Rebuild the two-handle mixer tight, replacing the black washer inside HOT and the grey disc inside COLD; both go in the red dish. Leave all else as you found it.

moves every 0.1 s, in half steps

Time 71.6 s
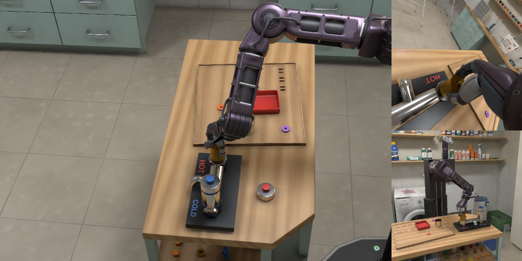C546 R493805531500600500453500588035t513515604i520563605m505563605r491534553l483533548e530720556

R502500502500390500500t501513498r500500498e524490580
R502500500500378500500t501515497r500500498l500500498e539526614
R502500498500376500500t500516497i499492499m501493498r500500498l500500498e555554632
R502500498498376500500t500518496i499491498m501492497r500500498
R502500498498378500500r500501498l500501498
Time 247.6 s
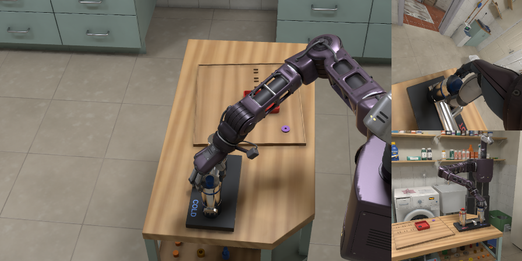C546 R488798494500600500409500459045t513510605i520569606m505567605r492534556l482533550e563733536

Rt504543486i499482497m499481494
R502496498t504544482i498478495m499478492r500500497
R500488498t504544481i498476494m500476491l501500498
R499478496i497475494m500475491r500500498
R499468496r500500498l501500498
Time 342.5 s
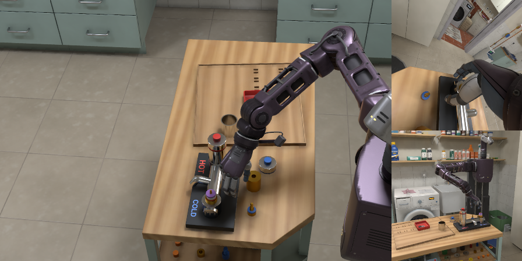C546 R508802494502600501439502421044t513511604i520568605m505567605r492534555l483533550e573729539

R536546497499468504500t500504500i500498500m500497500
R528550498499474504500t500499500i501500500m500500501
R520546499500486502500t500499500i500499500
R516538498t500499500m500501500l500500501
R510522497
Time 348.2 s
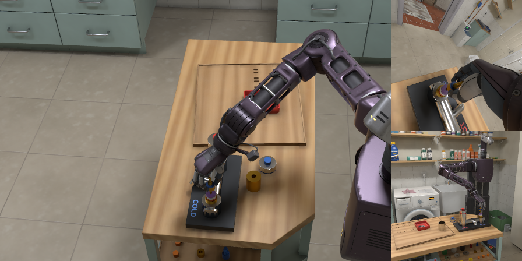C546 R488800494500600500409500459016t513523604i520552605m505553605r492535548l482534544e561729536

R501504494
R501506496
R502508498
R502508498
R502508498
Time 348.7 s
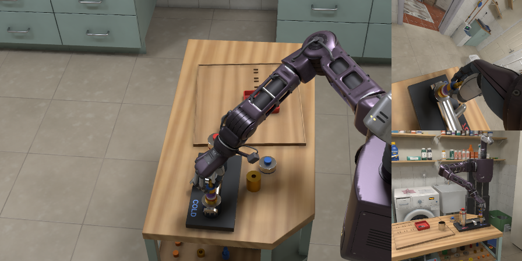C546 R488802494500600500409500459016t513523604i520552605m505553605r492535548l482534544e560730536

R501508496
R501512496
R502514498
hold
R500502498
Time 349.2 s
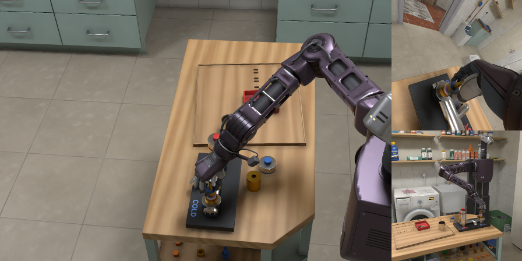C546 R488805494500600500409500459016t512524604i520552605m505553605r492535548l482534544e560732536

hold
hold
R502500498t500506499i500497499m500497499
Rt500501500i500500501m500499500
Rt500498500i500502500m500502500
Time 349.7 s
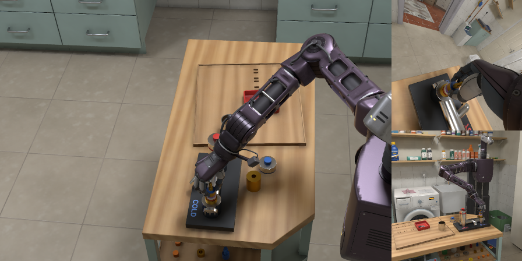C546 R488805494500600500409500459017t512523605i520552606m505553605r492535548l482534544e560732536

Rt500496500i500504500m500504500
Rt500490499i500512499m500512499r500500502l500500501
Rt500481500i500521500m500520500r500498503l500500503
Rt500486500i500517500m500516500r500499505l500499503
Rl501498503
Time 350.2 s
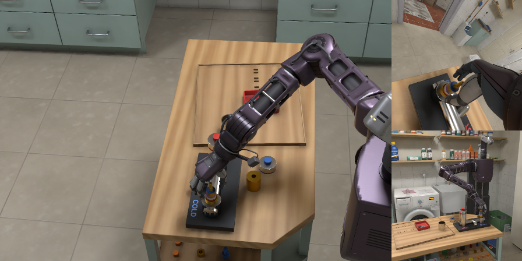C546 R488805494500600500409500459051t512507605i520571606m505571605r492533551l482534546e560732536

Rr500500503l501499503
Rl501499502
R500488498r500500502
R500470498l500500501e502478502
R502450498
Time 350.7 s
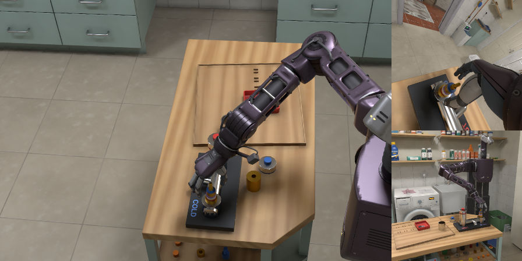C546 R488801494500600500409500459056t512505604i520574605m505574605r492533554l482532549e560730536

R506440499500502500500r500500501
R515444506l500500501
R529460519500502500500
R544478533500504498500
R558494543
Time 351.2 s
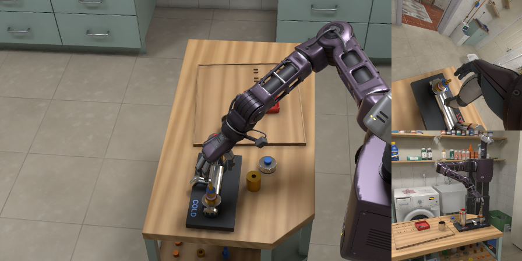C546 R495791499500600500408500462056t512505604i520574605m505574605r492533555l482532550e569725538

R567512550500504500500
R571530553500506500500
R571550551500506500500
R562566545500506500500
R553576538
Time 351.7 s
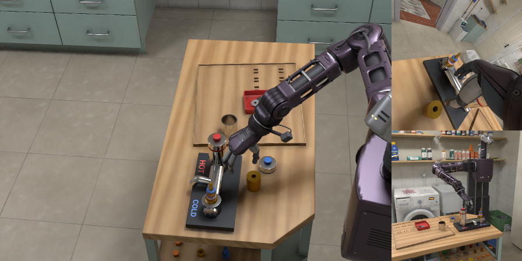C546 R511802511499600499406499466056t512505604i520574605m505574605r492533555l482532550e588729539

R544572533502504498500
R536560526502504498500
R524544517
R515526510500502500500
hold
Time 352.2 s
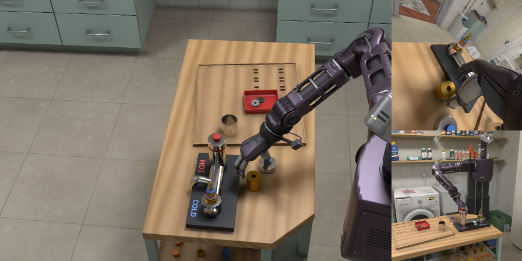C546 R518814517500600500405500468056t512505604i520574605m505574605r492533555l482532550e592732539

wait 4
R498500496
hold
hold
hold
R500512498
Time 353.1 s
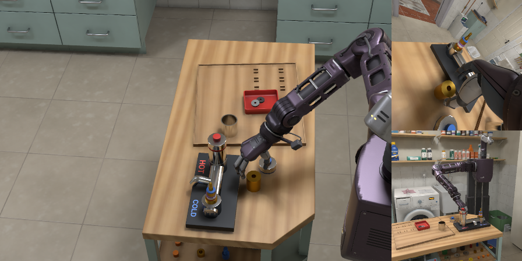C546 R518814517500600500405500468056t512505604i520574605m505574605r492533555l482532550e592732539

R500526498
R500536498
R498536496
R498532496
R499524496
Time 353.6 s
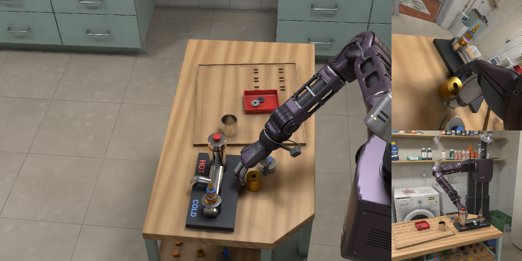C546 R518822517500600500405500468056t512505604i520574605m505574605r492533555l482532550e588735539

hold
R502504498
hold
R500500498
hold
Rt500505500i500496500m501495500
hold
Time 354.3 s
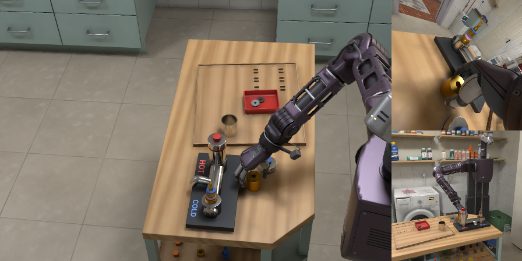C546 R518823517500600500405500468052t512507604i520572605m505571605r492533555l482532550e587735539

R498500498t500505500i500495500m500495500
Rt500505500i500495500m500495500
Rt500504500i500495500m500495500
Rt500504500i500495500m500495500
Rt500504500i500495500m500495500
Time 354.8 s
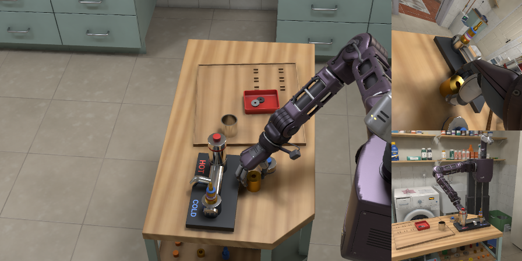C546 R518823517500600500405500468039t512512604i520565605m505564605r492533555l482532550e587735539

Rt500504500i500495500m500495500
Rt500499500i500494500m500495500
Rt501504499i500498499m500498499
Rt501512498i499495499m500496498r500501498l500501498
Rt502521496i499494498m500494497r500500497l501500498
R502490498i499492499
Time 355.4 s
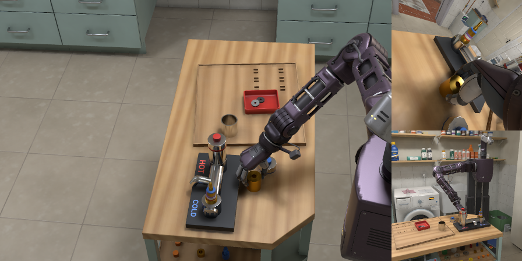C546 R518823517500600500405500468035t513514604i520562605m505561605r492534554l482533549e587735539

R499478496500498500500t501519496i499490498m500492498r500500498l501500498
R498464496500488500500m499491498r500500498
R495456493502472500500r500500498l500500498e508484501
R491448489502460500500r500500498l500500498e508494499
R479434478500466500500e506490501
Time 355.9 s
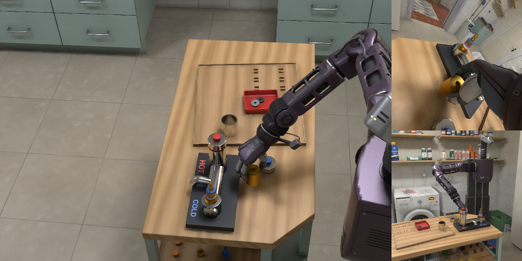C546 R517815516501600501412501453034t512515604i520562605m505561605r492533551l483533546e589732539

R468416472498480500500r500500498l500500498
R459404465498490500500
R457402463500488500500
R453412460500466500500r499501499l500501499
R446426456500436500500
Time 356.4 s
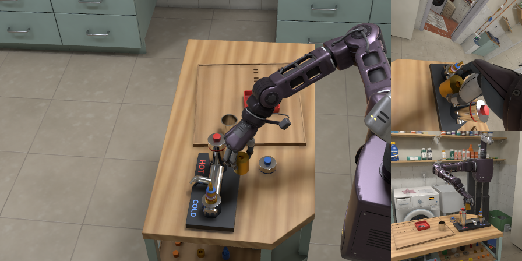C546 R507793508500600500422500438034t512515604i520562605m505561605r492533549l482533544e584728540

R435450450500416500500
R426468443500412500500
R432486444500422500500r500501499l500501499e373498472
R441494451498432500500
R459504467500448502500
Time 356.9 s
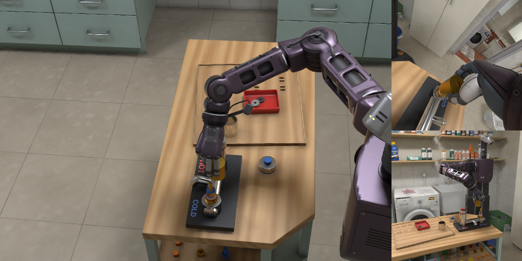C546 R491786496501600500478500402034t512515604i520562605m505561605r492535548l482534543e556727534

R477512479500464502500
R491510489500480502500
hold
hold
hold
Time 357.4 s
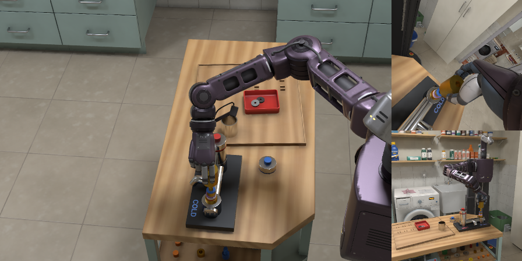C546 R488788494500600500495500400034t512515604i520562605m505561605r492535547l482535543e549729531

hold
R502498498
R504498498
hold
hold
R502498498
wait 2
R500516498
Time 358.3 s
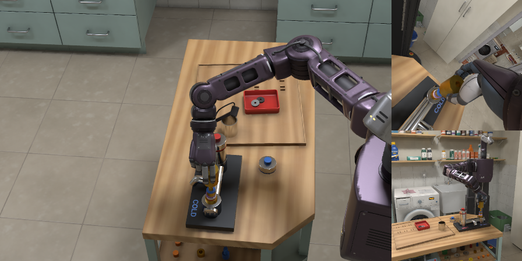C546 R488788494500600500495500400034t512515604i520562605m505561605r492535547l482535543e549729531

R498534498
R500548498
R500546498
R502542498
R501536496e493514495
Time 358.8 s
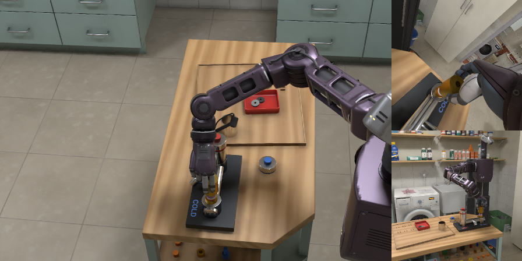C546 R488798494500600500495500400034t512515604i520562605m505561605r492535547l482535543e547735530

R501528496e491510495
R501522496e496508497
R502512498
R502502500502500500500
hold
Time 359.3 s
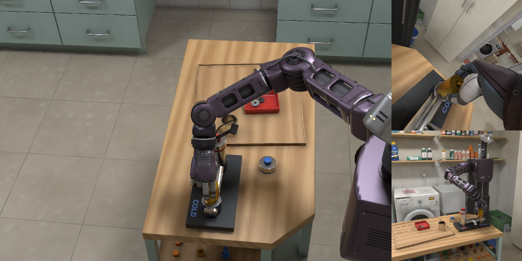C546 R488803494500600500495500400034t512515604i520562605m505561605r492535547l482535543e546736529

hold
R499498496
R499500496
R499502496t500518496m501491497r500501499
R499506496
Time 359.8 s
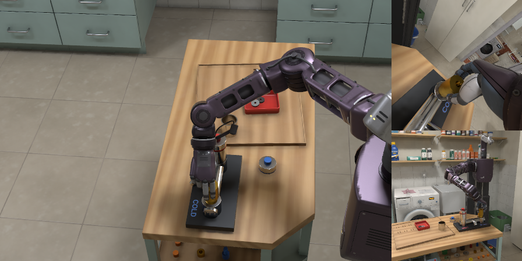C546 R488804494500600500495500400034t512515604i520562605m505561605r492535547l482535543e546736529

R499508496
R501506496
hold
hold
R500500498500544500500
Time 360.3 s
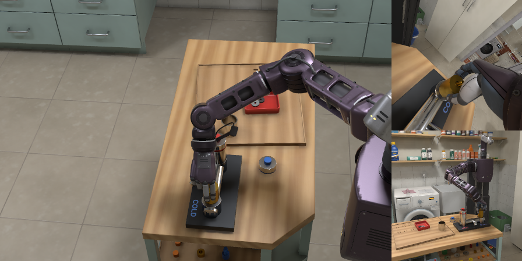C546 R488805494500600500495500400034t511515604i520562605m506561605r492536547l482535543e546737529

R500500500500586500500e556482531
R500498502500602502500
R500498502500590502500t503519496m499492498e539460521
R498500502500580500500
R500498502500572500500
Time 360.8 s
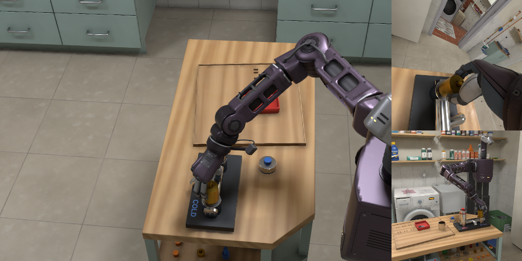C546 R487805494500600501426501433034t512515604i520562605m506561605r492536547l482535543e556730534

R502498498500562500500
R502500498498558500500
R500500500500562500500
R500500500500580500500e529566506
R500498502502598500500
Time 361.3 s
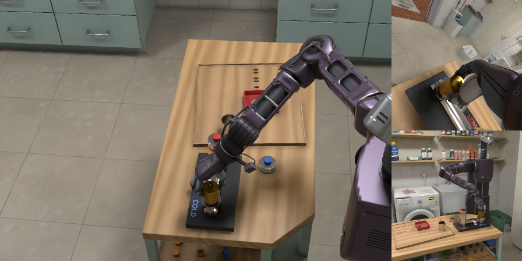C546 R488805494501600500401501485034t511515604i520562605m506562605r492536547l482535543e559732535

R500498502500610502500
R500498502500612502500
R502498502500600502500e446524473
R502500498500584500500e430486471
R501500496500572498500e406428461
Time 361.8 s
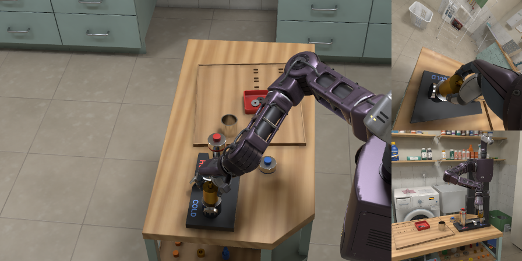C546 R488805494500600499422500563034t512515604i520562605m506561605r492536547l482535543e550741530

R502500498500578498500e381386438
R504498499502596498500t504518496m500491497
R504498501504612498500e390406397
R504498501502618498500e415436402
R504496499502596500500e444464426
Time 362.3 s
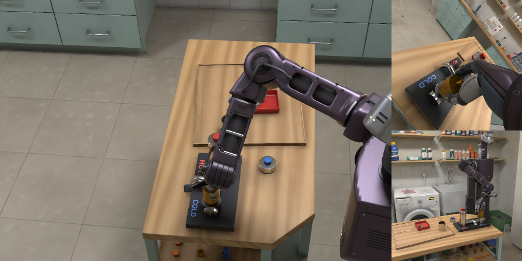C546 R489805494500600500496500600034t512514604i520561605m506560605r492536547l482535543e524718511

R502496500500554500500
hold
hold
hold
R502498498500500500500
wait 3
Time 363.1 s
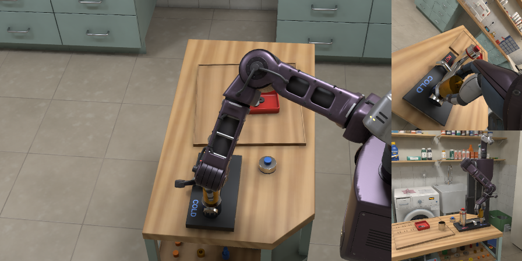C546 R489805494500600500510500599034t512513604i520561605m506560605r492536547l482535543e521717506

R502498498
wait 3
Ri498492498m499494498
Rt502509499i499496499m500497499
Rt500499500i500501500m501500500
Rt500497500i501502500m501502500
Rt500496500i500504500m500504500
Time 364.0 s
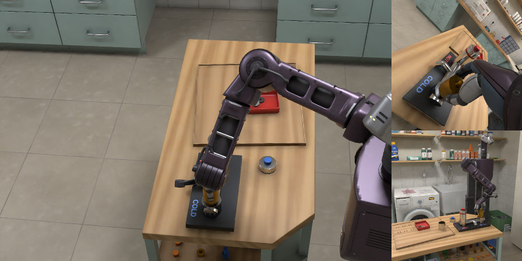C546 R489805494500600500510500599037t512512604i520562605m506561605r492536547l482535543e521717507

Rt500494500i500509500m499510500r500499502l500500501
Ri500507500r500499503l500499503
Rt500498500i500505500r500498506l500498506
Rt500501500m500502500r500499505
R502500498500472500500r500500503l500500502e502482498
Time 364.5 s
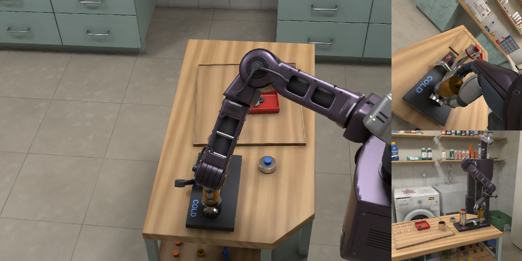C546 R489805495500600500510500599051t512507604i520570605m505571605r492534552l482533548e521717507

R500500500500426500500r500500502l501500501
R502498500500392500500r500500502l501500501
R504498498500382500500e562504575
R503498496500380500500r500500502l500500502e587534598
R502498498500382500500e608552603
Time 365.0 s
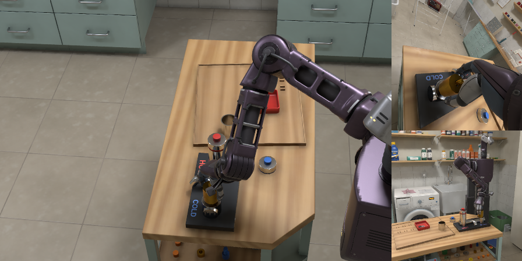C546 R489805494501600500434501575050t512508604i520571605m505571605r492534555l482533549e531715518

R500498498500380500500e619552594
R500500498500380502500e614548574
R500498500498382502500e591526549
R500500498498382500500e554496525
R498498498498402502500
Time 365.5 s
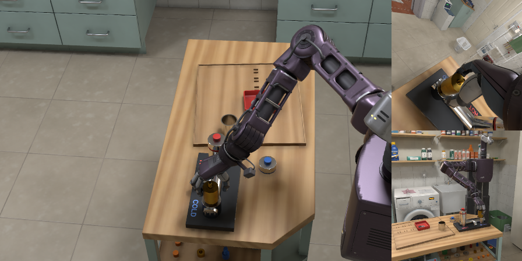C546 R489806494502600501401502483050t512508604i520571605m505571605r492534556l482533550e554723533

R494496499499436504500
R496496501498464502500e474462483
R500498500500474498500e482476488
R502498500500476500500e491486493
R500500500502476500500
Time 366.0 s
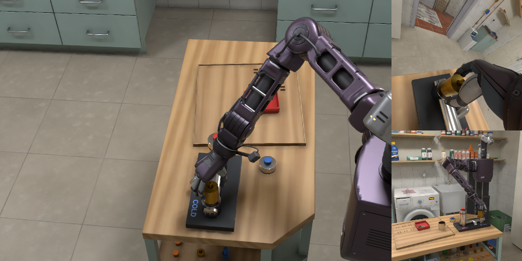C546 R489805494500600500415500447050t512508604i520571605m505571605r492534556l482533550e549715531

R498500498502476500500e509516507
R499500494500474500500e516532512
R501498494500474500500
R501498496500472500500
R502500500500448500500
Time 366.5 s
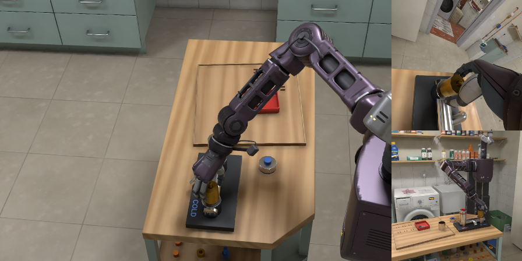C546 R488805494500600501429501430050t512508604i520571605m505571605r492534556l482533550e552722533

R502500500500418500500e496566499
R502500498498394500500
R499498494498384500500e439534465
R499498494500382500500
R499498496500378500500e414512440
